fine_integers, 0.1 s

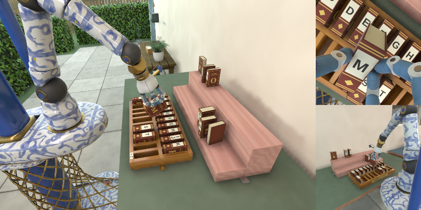R 484 -35 1039, 31 19 -93, 14 -98 -15, 25, tips 0 -30 147, 8 13 141, -9 13 142. Base. Camera 430 -666 1430, 8 83 -55, 99 -14 -7
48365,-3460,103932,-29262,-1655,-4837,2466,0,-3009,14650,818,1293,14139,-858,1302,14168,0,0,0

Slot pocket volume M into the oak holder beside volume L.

46360,2848,103180,-29806,-1176,-2716,951,0,-1156,13953,463,237,13745,-548,300,13847,-2,-2,1
